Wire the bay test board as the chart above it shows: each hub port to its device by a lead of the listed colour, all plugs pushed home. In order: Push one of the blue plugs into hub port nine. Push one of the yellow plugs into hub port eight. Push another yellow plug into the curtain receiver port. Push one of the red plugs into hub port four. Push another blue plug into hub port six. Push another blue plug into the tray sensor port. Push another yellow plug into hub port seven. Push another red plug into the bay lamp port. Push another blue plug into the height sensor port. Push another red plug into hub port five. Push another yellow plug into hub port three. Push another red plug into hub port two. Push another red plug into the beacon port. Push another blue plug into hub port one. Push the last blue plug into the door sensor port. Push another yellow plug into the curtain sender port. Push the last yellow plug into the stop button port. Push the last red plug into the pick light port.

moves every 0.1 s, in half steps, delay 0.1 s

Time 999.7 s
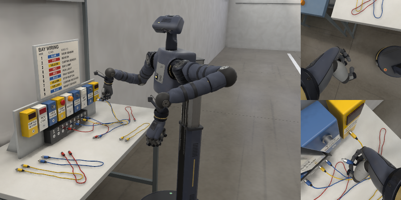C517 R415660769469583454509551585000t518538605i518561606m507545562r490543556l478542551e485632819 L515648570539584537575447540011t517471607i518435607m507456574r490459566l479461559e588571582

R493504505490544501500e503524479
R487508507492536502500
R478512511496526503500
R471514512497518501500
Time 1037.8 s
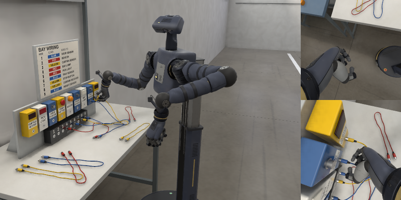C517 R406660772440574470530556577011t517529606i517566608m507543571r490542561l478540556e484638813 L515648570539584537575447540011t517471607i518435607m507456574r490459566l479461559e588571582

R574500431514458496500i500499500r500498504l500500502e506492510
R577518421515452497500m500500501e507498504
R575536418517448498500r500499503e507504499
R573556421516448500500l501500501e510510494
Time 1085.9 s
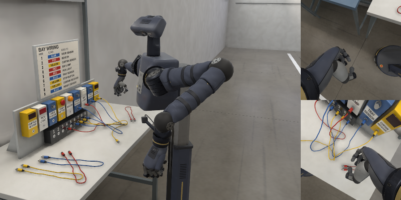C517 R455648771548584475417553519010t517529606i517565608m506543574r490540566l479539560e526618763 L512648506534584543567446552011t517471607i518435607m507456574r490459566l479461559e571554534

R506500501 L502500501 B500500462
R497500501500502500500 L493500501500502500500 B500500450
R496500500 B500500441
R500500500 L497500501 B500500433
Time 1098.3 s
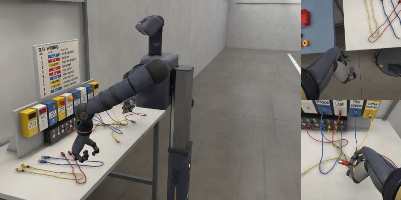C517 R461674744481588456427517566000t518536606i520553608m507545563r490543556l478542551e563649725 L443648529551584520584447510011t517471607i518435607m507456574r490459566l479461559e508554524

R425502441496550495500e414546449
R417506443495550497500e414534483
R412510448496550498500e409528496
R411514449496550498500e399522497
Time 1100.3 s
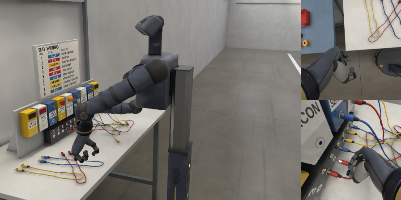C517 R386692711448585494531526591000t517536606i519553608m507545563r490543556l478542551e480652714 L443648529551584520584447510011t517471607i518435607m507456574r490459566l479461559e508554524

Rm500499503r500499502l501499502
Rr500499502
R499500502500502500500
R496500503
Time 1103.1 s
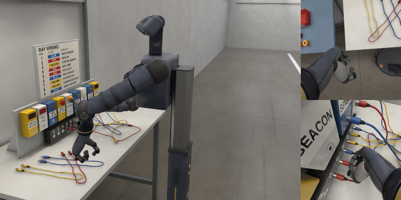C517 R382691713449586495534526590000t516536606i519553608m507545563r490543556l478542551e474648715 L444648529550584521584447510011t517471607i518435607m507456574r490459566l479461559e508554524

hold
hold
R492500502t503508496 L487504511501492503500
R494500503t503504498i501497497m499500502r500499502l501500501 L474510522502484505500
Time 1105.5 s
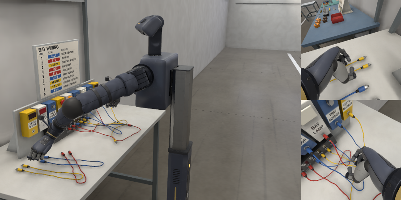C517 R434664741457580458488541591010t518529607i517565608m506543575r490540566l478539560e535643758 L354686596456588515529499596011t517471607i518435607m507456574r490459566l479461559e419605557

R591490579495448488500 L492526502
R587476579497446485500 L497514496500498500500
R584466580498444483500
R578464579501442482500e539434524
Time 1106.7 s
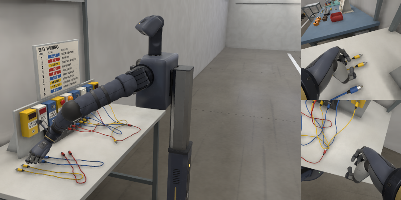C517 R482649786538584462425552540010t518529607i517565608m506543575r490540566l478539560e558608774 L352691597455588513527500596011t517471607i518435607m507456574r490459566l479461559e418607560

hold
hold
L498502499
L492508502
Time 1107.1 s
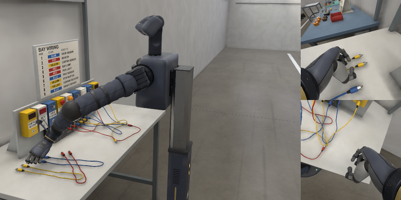C517 R483648788541584465424553537010t518529607i517565608m506543575r490540566l478539560e558608774 L351691597455588513527500596011t517471607i518435607m507456574r490459566l479461559e418607560

L480516507500502500500
L469526511
L464534512
L472534510
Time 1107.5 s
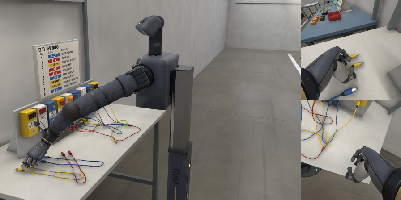C517 R483648788541584465424553537010t518529607i517565608m506543575r490540566l478539560e558608774 L345696599455588513528500596011t517471607i518435607m507456574r490459566l479461559e417611566

L484530505
L493524501
L498514499
L500506500
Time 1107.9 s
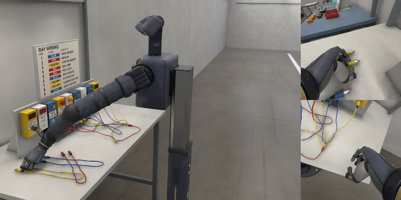C517 R483648788541584465424553537010t518529607i517565608m506543575r490540566l478539560e558608774 L343701600455588513528500596011t518471607i518435607m507456574r490459566l479461559e416614570

hold
hold
Lt499496500i500504500
Lt500495500
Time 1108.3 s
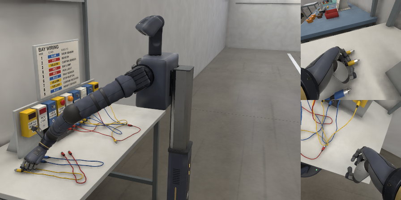C517 R484648788541584465424553537010t518529607i517565608m506543575r490540566l478539560e558608774 L343701600455588513528500596010t518471606i518435607m507456574r490459566l479461559e417614570

Li501505500
Li500499500
hold
Lt499501499i500502499
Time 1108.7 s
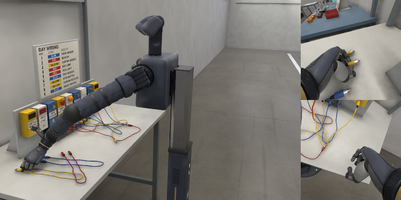C517 R484648788541584465424553537010t518529607i517565608m506543575r490540566l478539560e558608774 L343701600455588513528500596004t518466606i518438608m507456574r490459566l479461559e416614570

Lt500499498i501506498m500500498r500500498l500500498
Lt500497498i501507498m500500497r500500497
Lm500500497l501500497
Lt500495498i501505498m500500497r500500497
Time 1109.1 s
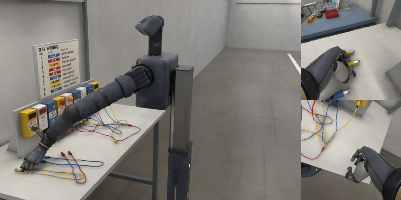C517 R483648788541584465424553537010t518529607i517565608m506543575r490540566l478539560e558608774 L343702600455588513528500596003t518467605i518441607m507456571r490459563l479461558e416615570

Lt500494498m500500497r500500497l501499498
Lt500496499i500504499m500500497l500500498
Lm500500497r500500497l500500498
Lm500500497l500500498
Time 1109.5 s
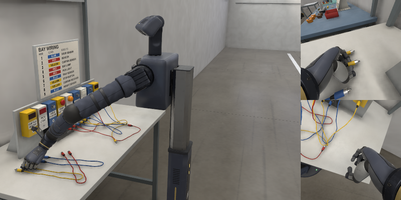C517 R483648788541584465424553537010t518529607i517565608m506543575r490540566l478539560e558608774 L343701600455588513528500596003t518466606i518441607m507456568r491460560l479460555e416615570

Lt500495498i501505498m500500497r500499497l500499498
Lm500500497l500499498
Lt500494498i501506498m500499498r499499498
Lr499499499l500499499
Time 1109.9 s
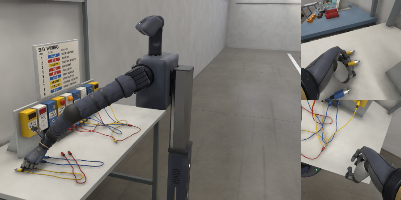C517 R483648788541584465424553537010t518529607i517565608m506543575r490540566l478539560e558608774 L343701600455588513528500596003t518466606i518441607m507456563r490459557l479459552e416615570

Ll500499499
hold
Lr500499499
hold
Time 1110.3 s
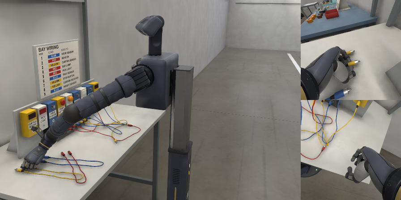C517 R484648788541584465424553537010t518529607i517565608m506543575r490540566l478539560e558608774 L343701600455588513528500596003t518466606i518441608m507455563r490458556l478458551e416615570

hold
hold
hold
hold
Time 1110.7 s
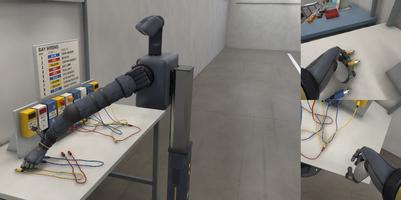C517 R484648788541584465424553537010t518529607i517565608m506543575r490540566l478539560e558608774 L343701600455588513528500596003t518466606i518441608m507455563r490458556l478458551e416615570

hold
hold
hold
Lt501492496i501508496r500500501
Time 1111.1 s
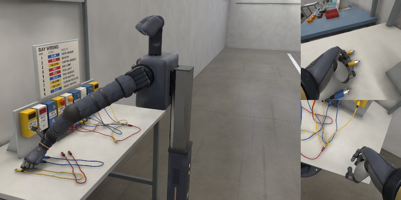C517 R484648788541584465424553537010t518529607i517565608m506543575r490540566l478539560e558608774 L343701600455588513528500596003t518466606i518441608m507455563r490458556l478458551e416615570

L501500498t502486493i503513493m500500501l500500501
L506494497t503480488i504518488
L512484495t502482490i501517489r500499500
L523472492t502486493i498513493m500500498r500499499l500500499
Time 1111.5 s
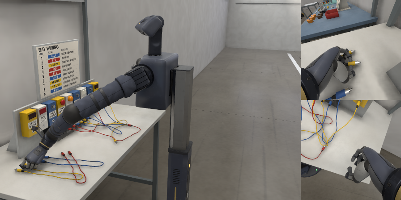C517 R483648788541584465424553537010t518529607i517565608m506543575r490540566l478539560e558608774 L344700600455588513528500596002t517465606i520442607m507455564r490457557l478458552e417614568

L536462488500502500500t503491496i500508497r500499498e517484452
L547454489500504500500
L557450492500508500500t503488494i501511495
L564446503500516500500t502486492i502513492m500500501
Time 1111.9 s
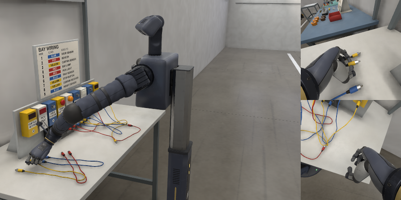C517 R483648788541584465424553537010t518529607i517565608m506543575r490540566l478539560e558608774 L354691598455588514531500595002t518466606i519442608m507455562r490457555l478458551e421609557

L569446515500526500500t502484491i502515491r500500501
L575446525500532500500t502482490i503516490
L579446531500534500500t502481489i504517489
L577456542500532500500t503480488i504518488e516476470
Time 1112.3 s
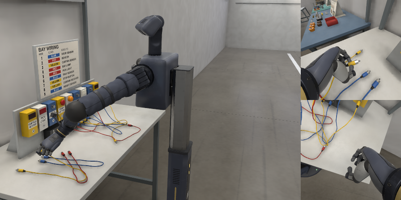C517 R483648788541584465424553537010t518529607i517565608m506543575r490540566l478539560e558608774 L371678603459588524551500586002t518465606i518442608m507455563r490457556l478458551e427603546

L574470552501530498500
L569486565501524498500
L566498575500520500500
L563504580500518500500t502482489i504517489e473530545
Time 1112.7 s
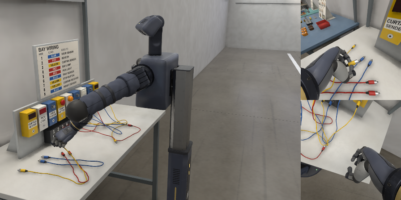C517 R483648788541584465424553537010t518529607i517565608m506543575r490540566l478539560e558608774 L385674614464588530565500576001t519465606i518442608m507455563r490457556l478458551e427602545

L562508582501516498500t501486493i503513493m500500499r499500499e470532554
L554508584504512497500t500491495i502509495l500499499
L544510586506508497500e487554561
L522512589513498493500t501491495l501500500e497564560
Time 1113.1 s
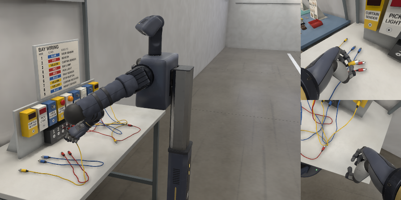C517 R483648788541584465424553537010t518529607i517565608m506543575r490540566l478539560e558608774 L399676635469588536573498568002t518466606i519442608m507455562r489457555l477457550e421613560

L499514593520488488500e503566561
L482516595525482484500e513570564
L472518597529476484500t501488495i502511494m500500501e525578566
L468518596531474485500t501486493i502513492e535580574
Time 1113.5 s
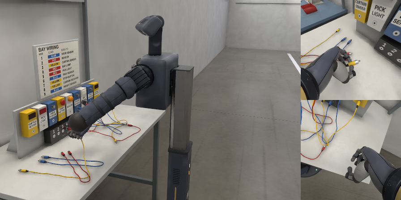C517 R483648788541584465424553537010t518529607i517565608m506543575r490540566l478539560e558608774 L397679654473585546564481574002t519466606i519442608m507455562r489457555l478458550e422624570

L465518597530474487500t501484492i502515491e545578581
L465516597532472488500t502483490i501517489e551574590
L466518595533472490500t504481489i501518488e556566594
L467520587529474493500t504480488e553550590
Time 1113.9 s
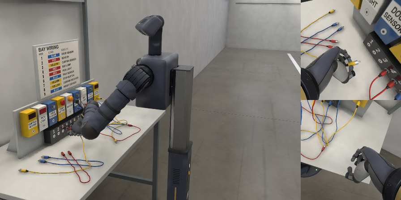C517 R483648788541584465424553537010t518529607i517565608m506543575r490540566l478539560e558608774 L388683678470574560543454578002t518465606i519442607m507455563r489457555l478458550e434644593

L467522573523478495500e537528579
L467524553517484498500
L465526535511492501500
L464524519
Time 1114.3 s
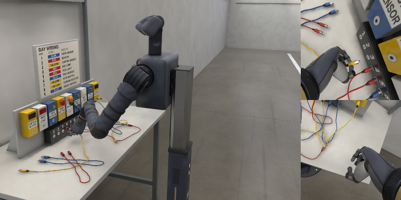C517 R483648788541584465424553537010t518529607i517565608m506543575r490540566l478539560e558608774 L382688690465567565532443576002t518465606i518442607m507455563r489457555l478458550e439648605

L471522512502498501500
L480516507
L486508504t503482489i504517489
L493504501t503486493i503513493m500500499
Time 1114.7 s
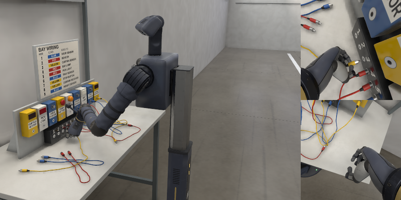C517 R483648788541584465424553537010t518529607i517565608m506543575r490540566l478539560e558608774 L376692693464566566531442575002t518465606i518442607m507455563r489457555l478458550e438647610

Lt502491495i502509495
L501500498i502508496
Lt500490495i502510495
hold
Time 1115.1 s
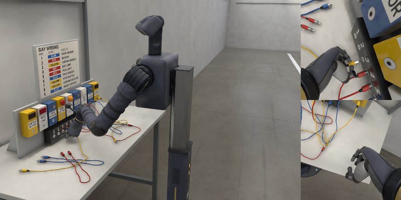C517 R483648788541584465424553537010t518529607i517565608m506543575r490540566l478539560e558608774 L376692693463566566531442575002t519466606i519442608m507455562r489457555l478458550e438647610

hold
hold
hold
hold
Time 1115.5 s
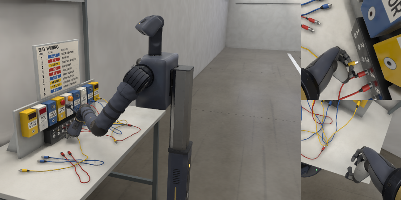C517 R483648788541584465424553537010t518529607i517565608m506543575r490540566l478539560e558608774 L376692693463566566531442575002t518466606i518442608m507455562r489457555l478458550e438647610

hold
hold
hold
hold
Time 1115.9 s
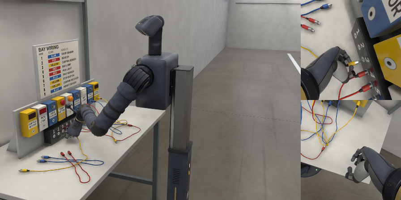C517 R483648788541584465424553537010t518529607i517565608m506543575r490540566l478539560e558608774 L376692693463566566531442575002t518466606i518442608m507455562r489457555l478458550e438647610

hold
hold
hold
hold
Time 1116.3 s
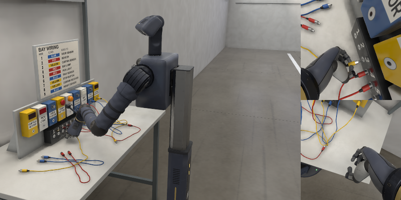C517 R483648788541584465424553537010t518529607i517565608m506543575r490540566l478539560e558608774 L376692693463566566531442575002t518466606i518442608m507455562r489457555l478458550e438647610

hold
hold
hold
hold
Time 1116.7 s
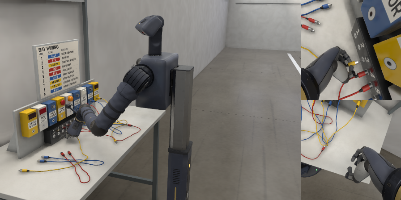C517 R483648788541584465424553537010t518529607i517565608m506543575r490540566l478539560e558608774 L376692693463566566531442575002t518466606i518442608m507455562r489457555l478458550e438647610

hold
hold
hold
hold
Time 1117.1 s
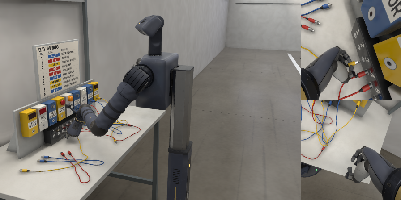C517 R483648788541584465424553537010t518529607i517565608m506543575r490540566l478539560e558608774 L376692693463566566531442575002t518466606i518442608m507455562r489457555l478458550e438647610

L497500501
L494498499500502500500
L491498500
L488498500
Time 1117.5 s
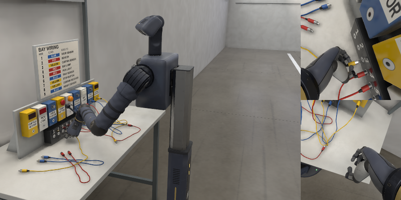C517 R483648788541584465424553537010t518529607i517565608m506543575r490540566l478539560e558608774 L375692693464566566532442575002t518466606i518442608m507455562r489457555l478458550e438646610

L487498502
L489498503
L492500502
L492500502
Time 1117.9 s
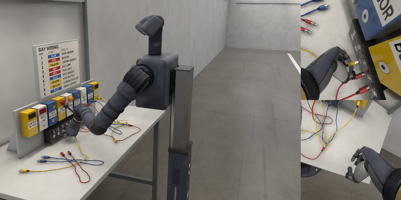C517 R483648788541584465424553537010t518529607i517565608m506543575r490540566l478539560e558608774 L373692693464566566532442575002t518466606i518442608m507455562r489457555l478458550e437646611

Lt501489495i502511494m500500501
L495498502t502487494i503513493
Lt502485492i503515491
Lt503483491i504516490
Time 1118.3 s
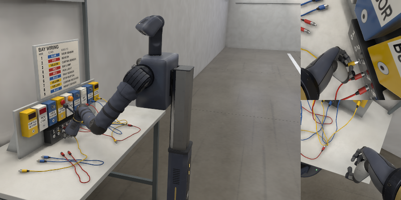C517 R484648788541584465424553537010t518529607i517565608m506543575r490540566l478539560e558608774 L372692693464566566532442575002t517465606i518442608m507455563r489457555l478458550e437645612

Lt503482489i504518488
Lt504480488i505520487
hold
hold
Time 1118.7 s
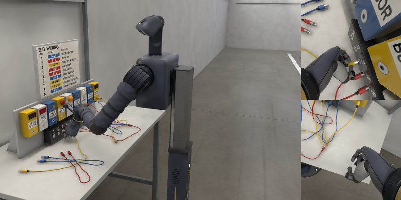C517 R484648788541584465424553537010t518529607i517565608m506543575r490540566l478539560e558608774 L372692694464566566532442575002t517465606i518442608m507455563r489457555l478458550e437645612

Li504519488
hold
hold
hold
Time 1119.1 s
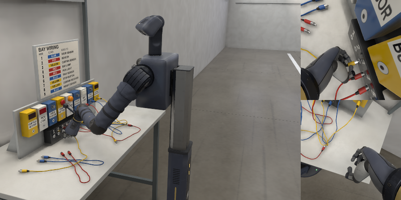C517 R484648788541584465424553537010t518529607i517565608m506543575r490540566l478539560e558608774 L372692694464566566532442575002t517465606i519442608m507455563r489457555l478458550e437645612

hold
hold
hold
L493496501
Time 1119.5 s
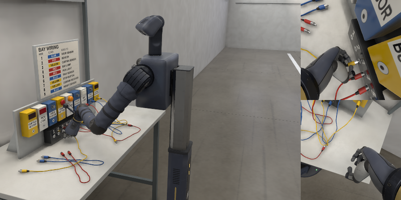C517 R484648788541584465424553537010t518529607i517565608m506543575r490540566l478539560e558608774 L372692694464566566532442575002t517465606i519442608m507455563r489457555l478458550e437645612

L492494502
L490492501
L487490502
L485488503
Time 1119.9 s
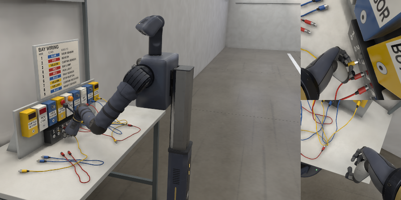C517 R484648788541584465424553537010t518529607i517565608m506543575r490540566l478539560e558608774 L372692693464566566532442575001t517465606i518442608m507455563r489457555l478458550e436645612

L483488507
R497500501 L480490507
L477492508
L477492508
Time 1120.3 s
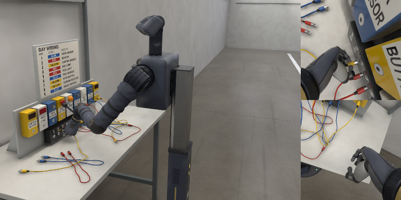C517 R484648788541584465424553537010t518529607i517565608m506543575r490540566l478539560e558608774 L371691693464567566531442576001t516465606i518442608m507455563r489457555l478458550e436645613

L476492510
hold
L477492508501502503500
Le486488504
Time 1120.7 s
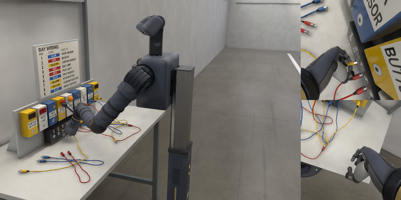C517 R484648788541584465424552537010t518529607i517565608m506543575r490540566l478539560e558608774 L371691693464567566531442576001t515465605i518442608m507455563r489457555l478458550e436644613

L479494509
hold
hold
hold
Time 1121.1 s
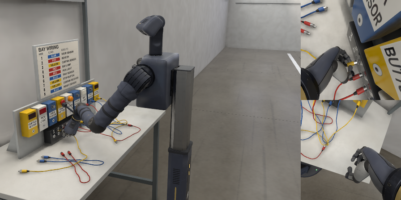C517 R484648788541584465424552537010t518529607i517565608m506543575r490540566l478539560e558608774 L371691693464567566532443575001t515465605i518442608m507455563r489457555l478458550e435644613

hold
hold
hold
L479492509
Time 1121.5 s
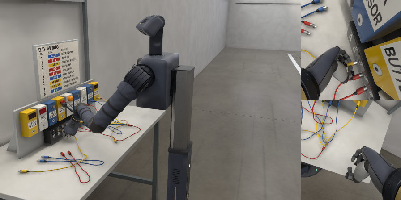C517 R484648788541584465424552537010t518529607i517565608m506543575r490540566l478539560e558608774 L371691693464567566532443575001t515465605i518442608m507455563r489457555l478458550e435644613

L478490511
L476488510
hold
hold
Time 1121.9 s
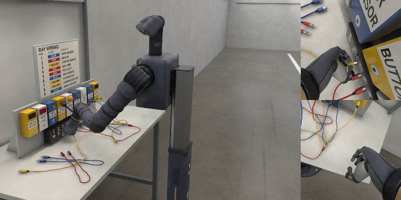C517 R484648788541584465424553537010t518529607i517565608m506543575r490540566l478539560e558608775 L370690694464567566531443576001t515465605i518441608m507455563r489457555l478458550e435643613

L482494508
hold
hold
hold
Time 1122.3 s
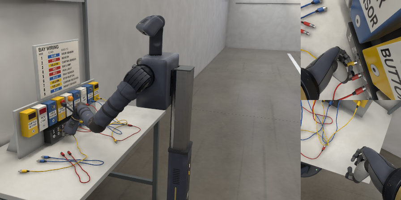C517 R484648788541584465424552537010t518529607i517565608m506543575r490540566l478539560e558608775 L370690694464567566531443576001t515465605i518441608m507455563r489457555l478458550e435643613

hold
L485496508t504483490i504518488m500500501r500500501l500500501
L488496505t503492496i502509494m500501505r501503503l501501503
L494498503t503502500i500498498m500502508r501504506l501501505
L497498501t502507503i499494500m500500506r500502509l501502507
L503500499t502507503i499494501m499500506l501502507
